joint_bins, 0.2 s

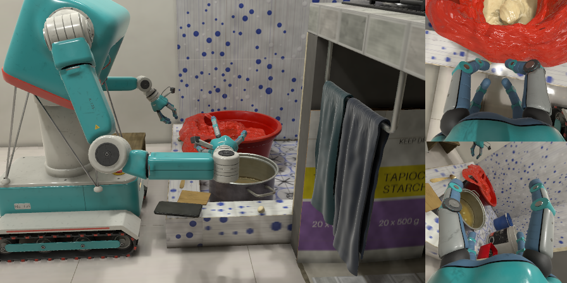R joints 37 25 7 75 108 -89 -21, 516 -199 405, 4 100 -7, 94 -1 33, 126, tips 0 -73 123, 72 0 123, 0 72 123, -72 0 123. L joints -9 15 25 112 33 -50 123, 341 503 249, 57 11 -82, 69 -61 40, 39, tips 0 29 123, 24 0 122, 0 -24 122, -24 0 122. Torso joints 23. Camera 414 -1346 859, 6 93 -37, 100 -7 0

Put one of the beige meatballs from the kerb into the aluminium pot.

128 128 128 128 128 128 128 255 128 128 128 128 128 128 128 128 128 128 128 128 139 128 132 113 119 112 140 71 128 127 128 129 128 128 128 127 128 127 128 128 128
